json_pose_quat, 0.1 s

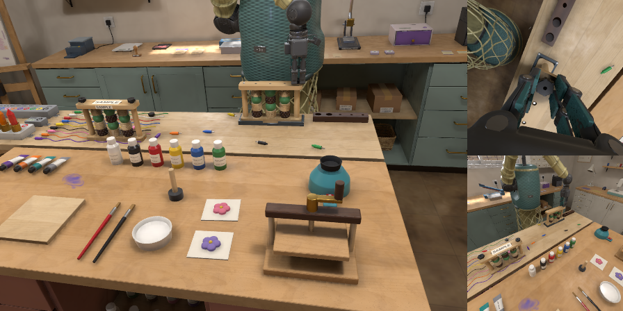R 495 276 1025, 0 0 -100, 91 42 0, 28. Base. Camera 1735 662 1467, -75 -42 -51, -44 89 -7
{"arm": {"position": [0.495, 0.276, 1.025], "rotation": [0.001, 0.541, 0.841, 0.000], "gripper": 0.028}, "base": [0.000, 0.000, 0.000]}

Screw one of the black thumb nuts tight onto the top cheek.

{"arm": {"rotation": [0.001, 0.526, 0.850, 0.000], "gripper": 0.038}}
